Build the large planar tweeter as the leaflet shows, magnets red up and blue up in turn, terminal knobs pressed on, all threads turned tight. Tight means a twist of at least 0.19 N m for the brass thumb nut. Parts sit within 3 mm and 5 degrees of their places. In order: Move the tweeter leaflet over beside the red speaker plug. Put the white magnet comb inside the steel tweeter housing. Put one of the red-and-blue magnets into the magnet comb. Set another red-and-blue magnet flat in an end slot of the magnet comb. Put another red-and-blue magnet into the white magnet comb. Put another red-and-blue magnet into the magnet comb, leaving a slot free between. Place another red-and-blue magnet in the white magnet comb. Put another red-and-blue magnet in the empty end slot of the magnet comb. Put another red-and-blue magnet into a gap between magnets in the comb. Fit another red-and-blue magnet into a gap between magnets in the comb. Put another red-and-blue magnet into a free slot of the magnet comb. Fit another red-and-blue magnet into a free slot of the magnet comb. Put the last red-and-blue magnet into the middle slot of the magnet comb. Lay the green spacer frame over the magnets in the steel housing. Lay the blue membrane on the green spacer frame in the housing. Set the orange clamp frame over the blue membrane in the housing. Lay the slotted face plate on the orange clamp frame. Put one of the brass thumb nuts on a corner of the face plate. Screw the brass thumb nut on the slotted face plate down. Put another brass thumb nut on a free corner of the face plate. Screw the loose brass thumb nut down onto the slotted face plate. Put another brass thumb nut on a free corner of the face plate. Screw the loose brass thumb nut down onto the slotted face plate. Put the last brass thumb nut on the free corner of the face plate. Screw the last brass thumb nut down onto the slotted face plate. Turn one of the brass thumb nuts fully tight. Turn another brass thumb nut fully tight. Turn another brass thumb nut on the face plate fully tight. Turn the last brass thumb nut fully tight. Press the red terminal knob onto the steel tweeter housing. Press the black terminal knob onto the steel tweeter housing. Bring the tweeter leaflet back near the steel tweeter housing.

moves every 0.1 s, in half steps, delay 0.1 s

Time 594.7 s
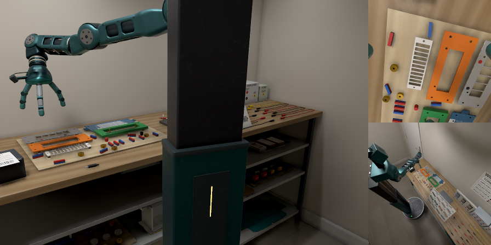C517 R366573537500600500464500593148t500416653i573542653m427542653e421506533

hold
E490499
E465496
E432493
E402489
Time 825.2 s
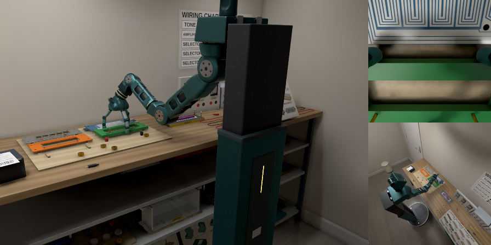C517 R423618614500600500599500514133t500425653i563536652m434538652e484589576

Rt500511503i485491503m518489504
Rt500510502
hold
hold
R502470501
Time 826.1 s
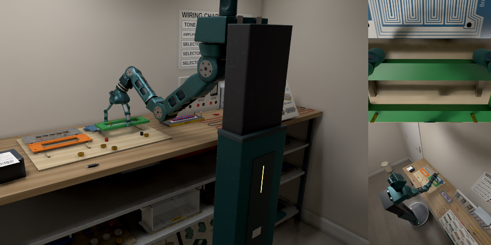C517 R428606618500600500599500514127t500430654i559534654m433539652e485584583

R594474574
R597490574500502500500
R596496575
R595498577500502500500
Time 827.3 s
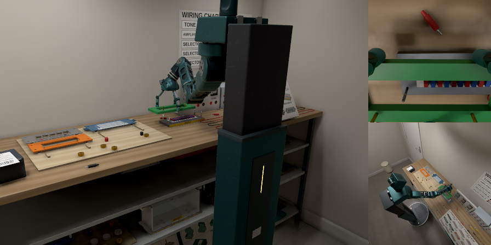C517 R488601665500600499599500511126t500430654i559534654m433539652e517571608

hold
hold
hold
hold
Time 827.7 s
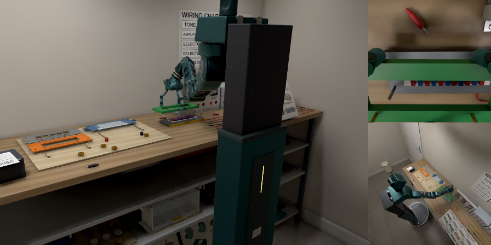C517 R490601666500600500599500511126t500430654i559534654m433539652e518570609

hold
R517502504
R533508510
R539510512
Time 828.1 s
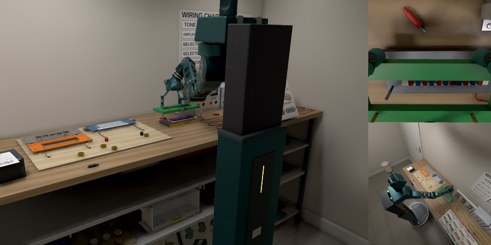C517 R493602667500600500599500511126t500430654i559534654m433539652e519570609

R537512512502498501500
R525516508
R515518504
R504512501
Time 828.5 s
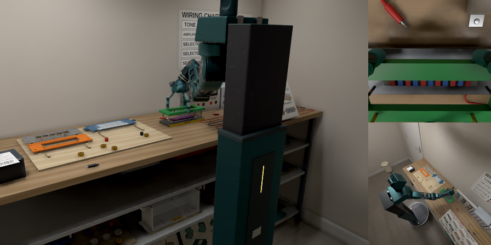C517 R499606669500600501599500512126t500430654i559534654m433539652e523571609

hold
hold
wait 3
R500500500
R500504500
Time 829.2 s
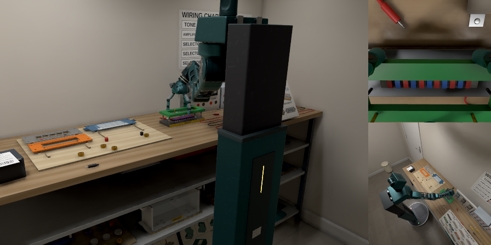C517 R499607669500600501599500512126t500430654i559534654m433539652e523571609

hold
R501502498
hold
R500502500
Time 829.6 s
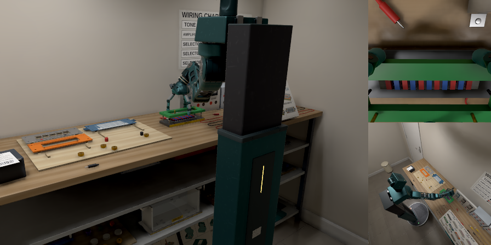C517 R499608669500600500599500512126t500430654i559534654m433539652e523572609

hold
R498502499
R498504499
R500508500
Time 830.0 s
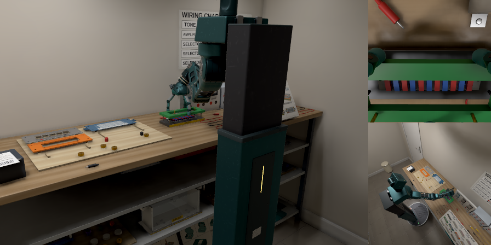C517 R499609669500600501599500512126t500430654i559534654m433539652e523572608

R501510498
R501510498
R501510498
R500510500
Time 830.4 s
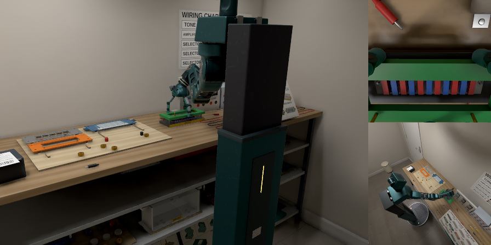C517 R499611669500600501599500512126t500430654i559534654m433539652e523573608

R500510500
R498508499
R500510497
R500508500
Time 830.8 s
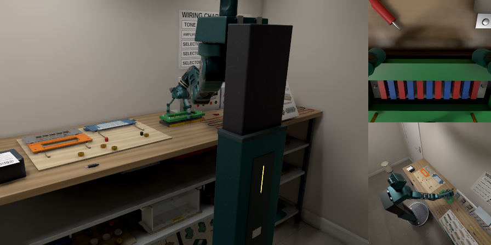C517 R499614669500600500599500512126t500430654i559534654m433539652e523573608

R500508500
R500508500
R501510498
R501510498
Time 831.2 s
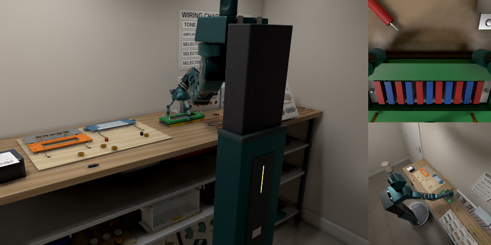C517 R499616669500600501599500512126t500430654i559534654m433539652e523574607

R500510500
R500508500
hold
hold
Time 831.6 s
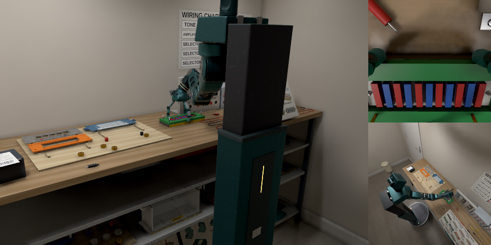C517 R499617669500600501599500512126t500431654i558534654m433539652e523575607

R499500502
hold
hold
R500500500
R500498500
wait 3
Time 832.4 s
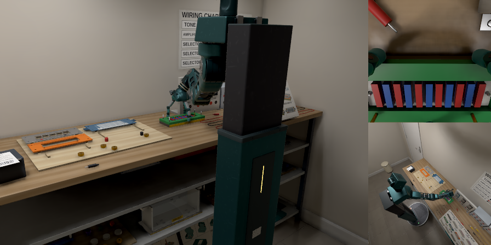C517 R499617669500600501599500512126t500431654i558534654m433539652e523574607

hold
R500500500t500504500i490494501m518490503
Rt500499500i498499501m511494503
Rt500493499i507504500m502499502
Rt500491498i510506498m499501500
Rt500491498i510506498
Rt500495499
Rt500499500i502501500m499500500
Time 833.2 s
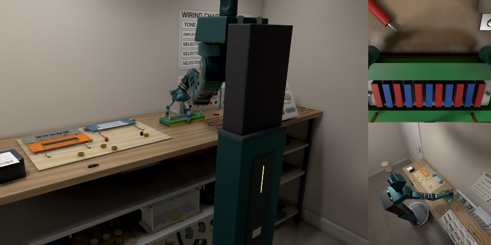C517 R499617669500600500599500512142t500421652i568540653m431540652e523574607

hold
hold
hold
R500488497t500498500i501500500m499500500
R500476497
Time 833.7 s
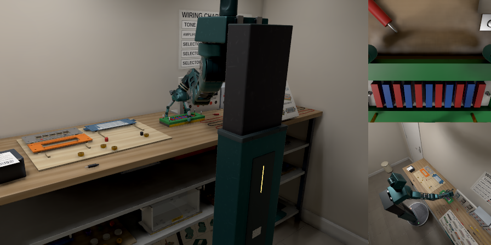C517 R499616669500600500599500512144t500420652i570540653m430540652e523574607

R500472500t500499500
R500474500
R500484500
hold
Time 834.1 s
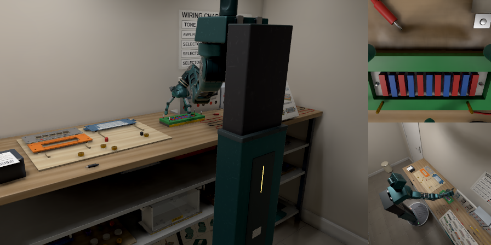C517 R499611669500600501599500512145t500419652i570541653m430541652e523573608

hold
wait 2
Re503494497
R500502500e502486494
Re502480494
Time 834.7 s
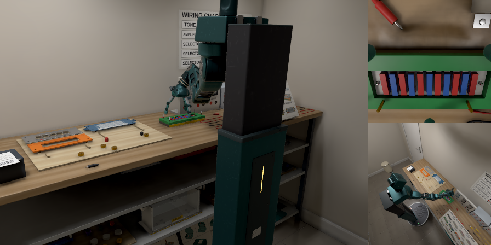C517 R499611669500600500599500512145t500419652i570541653m430541652e523572608

Re501478493
Re501474493
R500500500e501472493
Re502474494
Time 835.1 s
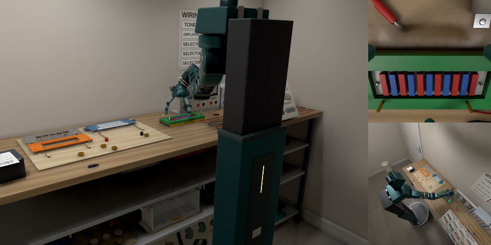C517 R499611669500600500599500512145t500419652i570541653m430541652e523565606

Re502476494
R500498500e501478496
Re501484498
hold
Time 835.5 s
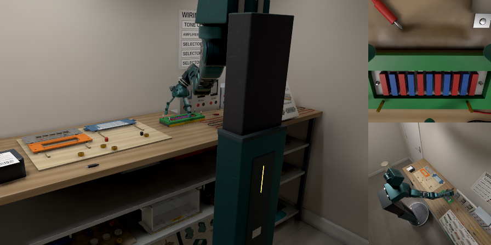C517 R499611669500600500599500512145t500419652i570541653m430541652e523561606

hold
hold
hold
R492472494
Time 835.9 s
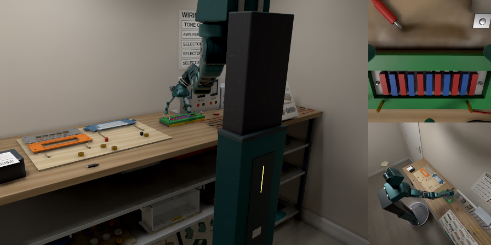C517 R499611669500600500599500512145t500419652i570541653m430541652e523561606

R479448485
R448454462
R418472442
R400482442503492503500
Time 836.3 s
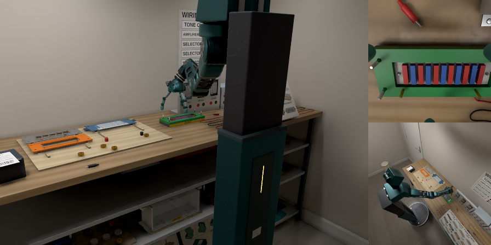C517 R489602662500600501599500512145t500419652i570541653m430541652e518565602

R391486458509480508500
R389486483515454510500
R390484507522430508500
R398486524529416503500
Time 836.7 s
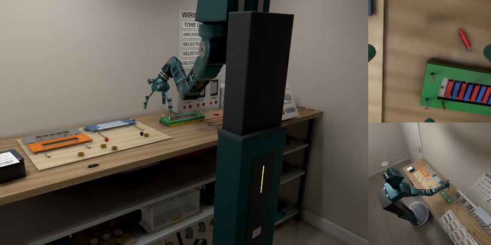C517 R464599657492599511590502544145t500419652i570541653m430541652e506563600

R409490531535410498500
R420488527539410494500
R428484520543412492500
R436478511546412489500
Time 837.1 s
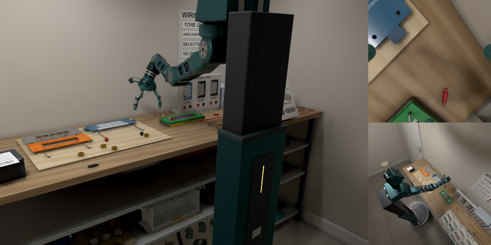C517 R446597664482594531543479588145t500419652i570541653m430541652e494548603

R442474506547414485500
R450474507545416480500
R458478506543416476500
R469484503540414471500
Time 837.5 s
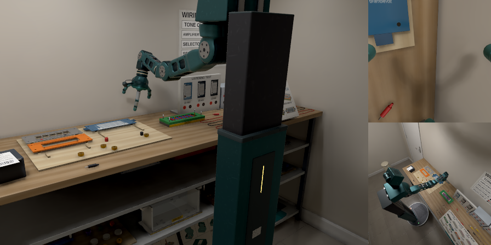C517 R435591666469584546479447583145t500419652i570541653m430541652e485544600

R478494495534414466500
R486502483526416459500
R492512472520416454500
R495520462513416451500
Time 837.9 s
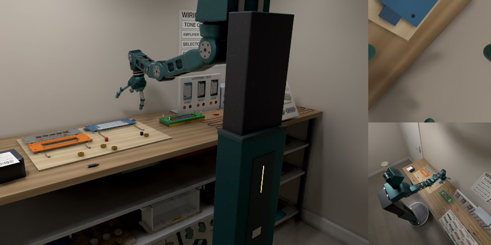C517 R431591662465584541422449538145t500419652i570541653m430541652e479545595

R496524455506416450500
R493526450503416450500
R484524447500414453500
R474518447496412458500
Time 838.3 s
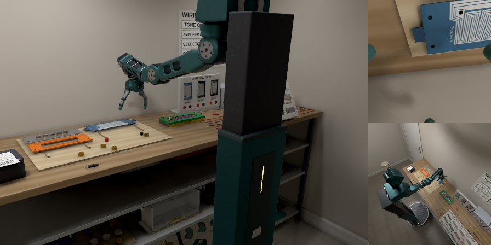C517 R430597652477594524404482477145t500419652i570541653m430541652e473547588

R470510449495410462500
R466510450494408466500
R466512450492406469500
R474514450491406474500
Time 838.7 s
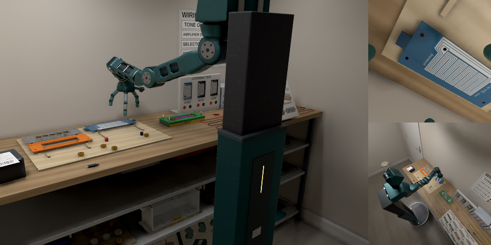C517 R423600640492599508439501420145t500419652i570541653m430541652e469550581

R482516450490404481500
R477510465493404489500
R468506479498402496500
R463506485500402500500
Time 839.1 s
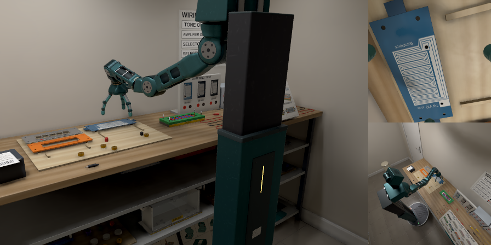C517 R417602632500600501509501400145t500419652i570541653m430541652e471559576

R462512486500408500500
R468520491502428501500
R478526495502452501500
R491518498499476502500
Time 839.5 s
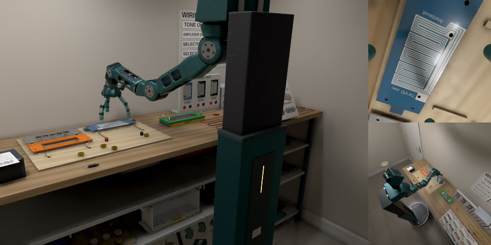C517 R410606630500600502559501419145t500419652i570541653m430541652e473562576

R498506499499492502500
hold
hold
R501520498
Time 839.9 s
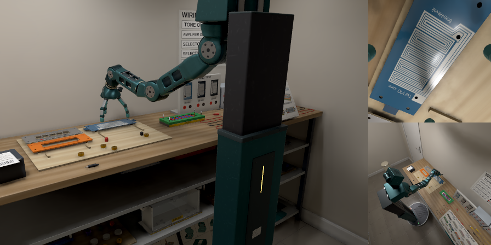C517 R410607629499600501562501422145t500419652i570541653m430541652e473563576

R503540500498502499500
R503546500
R503540500497500500500
R501536498
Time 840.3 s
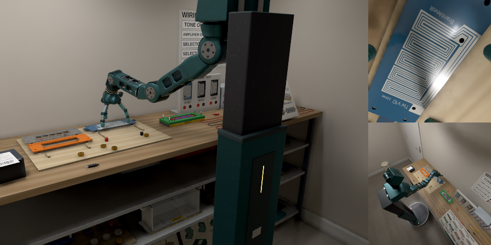C517 R411615629500600500562500421145t500419652i570541653m430541652e474564576

R500528500500500500500
R500516500
hold
hold
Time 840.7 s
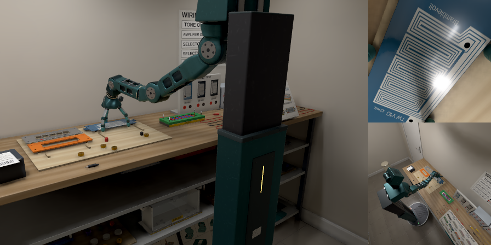C517 R411619629500600500562500421145t500419652i570541653m430541652e474564576

Rt500503500i498499500m503498500
Rt500509500i493496500m508495500
Rt500512500i490494500m511494500
Rt500510500i490494500m511494500
R500500500t500497500i490494500m498501500
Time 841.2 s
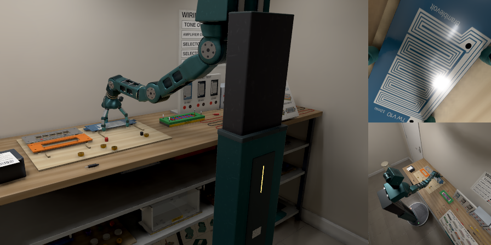C517 R411619629500600500562500421131t500424651i563537652m437536652e474564576

Rt500502502i497498501m504497502
Rt500508503i496497502m509494502
Rt500513503i494496502m514492502
Ri493495502m510493501
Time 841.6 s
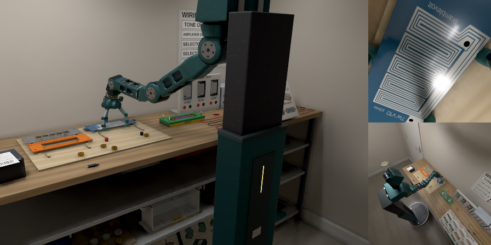C517 R411619629500600500562500421127t500423653i561535653m440534653e474564576

Rt500515502i491493501m510493501
Rt500513502i491493501m509493501
Ri492493501m509493501
Ri493493501m508492501
R500496500i494492501m508492501
R500472500i494492501m507492501
R504444498i495492501m506492501
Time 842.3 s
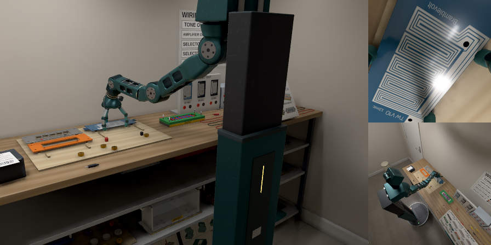C517 R411617629500600500562500421126t500422652i559534653m442534653e474564576

R523426482i495491501m506491501
R548426462i495491501m505491501
R570450444i496491501m505491501
R582480433i496490501m504491501
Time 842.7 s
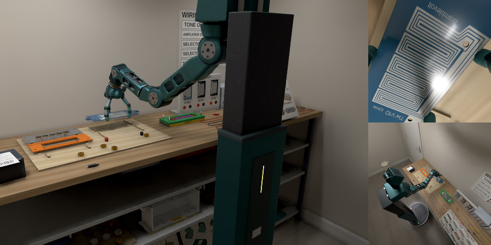C517 R417603624499600500562501421125t500422652i559534653m442534653e477569574

R574498440i496490501m504491501
R556500455i497491501m504490501
R531502476i497491501m504490501
R509502492i496491501m504490501
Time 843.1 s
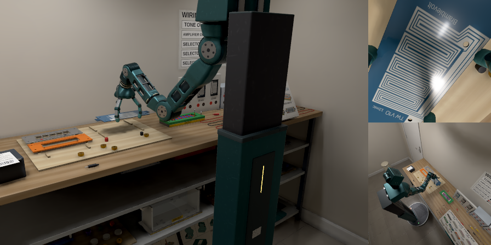C517 R432602612499600500562501421126t500422652i559534653m442534653e486581566

Ri496490501m504490500
Rt500514502i496490501m504490500
Ri496490501m504491501
R500498500i496490501m504491501
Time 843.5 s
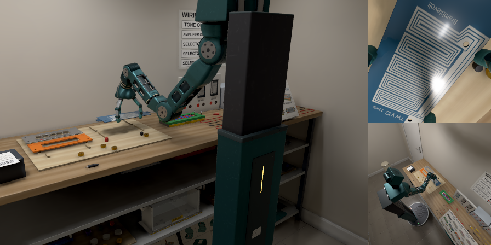C517 R432603612500600500562500421125t500422652i559534653m442534653e487582566

Ri496491501m504491501e496502502
Ri496491501m504490501e493510505
Ri496491501m504490501e491516508
R500498500i496491501m504490501e487520510
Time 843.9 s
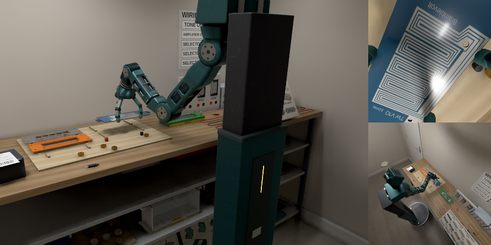C517 R432603612500600500562500421126t500422652i559534653m442534653e486584566

Ri496491501m504490501e485520511
Ri496491501m504490501e485520511
Ri496491501m504490501e485520511
R500500500i496491501m504490501e487518510
